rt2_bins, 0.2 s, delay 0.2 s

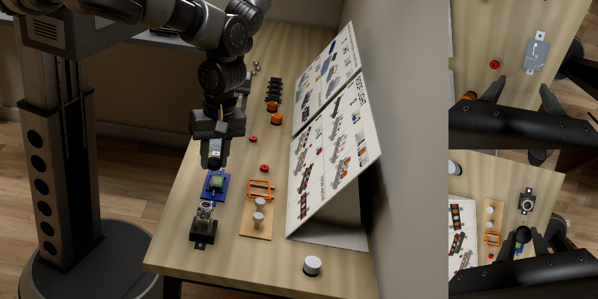R 524 -207 173, 0 0 -100, -73 -68 0, 32. L 390 159 92, 0 0 -100, -93 -37 -1, 70. Base. Camera 886 -1008 773, -33 77 -54, 89 44 9

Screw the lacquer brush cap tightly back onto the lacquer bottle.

0 129 124 115 128 128 128 200 128 128 128 128 128 128 92 128 128 128
